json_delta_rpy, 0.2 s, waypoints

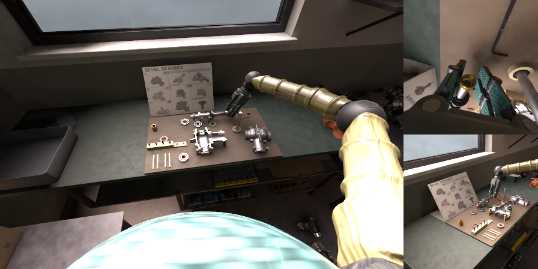R 894 -202 64, -8 44 -90, -99 -16 1, 32. Base. Head -2 49. Camera 128 -3 735, 66 -2 -75, -3 -100 0

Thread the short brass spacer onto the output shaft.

{"arm": {"position": {"x": -0.5, "y": 4.4, "z": -2.5}, "rotation": {"roll": 1.0, "pitch": 0.0, "yaw": -0.5}, "grip": 0.18}}
